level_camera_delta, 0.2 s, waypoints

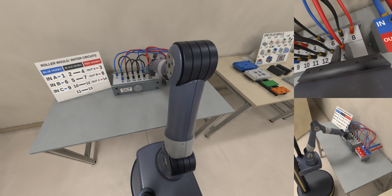R 22 470 654, -14 70 70, 98 0 20, 15. Base. Head -11 50. Camera 1425, 0 77 64, 100 0 0

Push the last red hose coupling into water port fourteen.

R501508500500500500485
